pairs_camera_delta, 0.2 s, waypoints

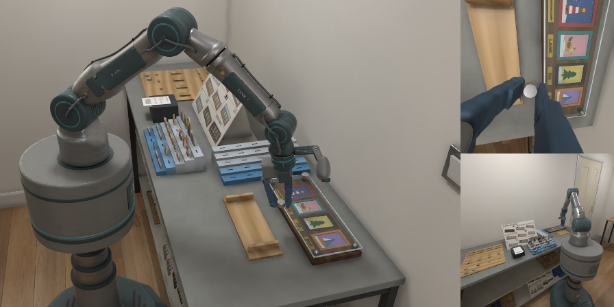R 162 142 1432, 11 85 52, 99 -7 -9, 24. Base. Camera 974, 3 -85 -52

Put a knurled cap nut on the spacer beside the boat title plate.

position x=+33 y=+43 z=-47 rotation rx=-0.3 ry=+6.2 rz=+3.5 grip=-4 | base forward=+0 left=+0 turn_left=+0.0
